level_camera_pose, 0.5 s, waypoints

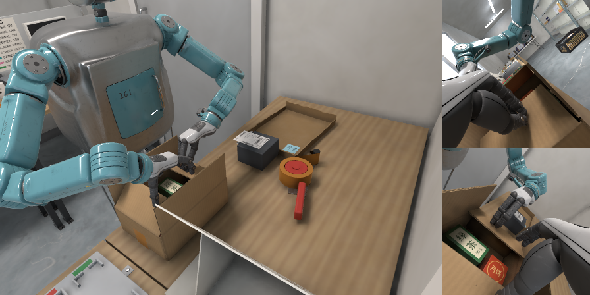R -155 480 532, 13 98 16, 61 -21 77, 96, tips 16 -18 121, 21 106 124, 4 106 125. L -140 510 658, -27 90 -34, 56 43 71, 0, tips 15 -39 124, 21 -50 125, 4 -49 125. Base. Camera 645, -4 57 82, 100 6 0
R461620383513598516561479577096t500500500i500500500m500500500 L465628414473590466556543571000t500500500i500500500m500500500 B500500500

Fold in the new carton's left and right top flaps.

R465635387500600501562499579091t499512504 L464633413479594473558534574001t501487496i499508497m500504498
